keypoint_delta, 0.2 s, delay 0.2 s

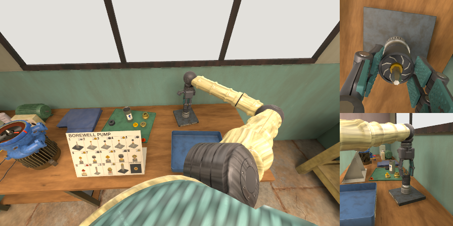R 128 692 768, 0 100 0, -8 0 100, 48. Base. Head -55 45. Camera 848, 0 72 70, 100 1 0

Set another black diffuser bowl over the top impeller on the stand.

R500500500500500505501500496 B500500500 E500500
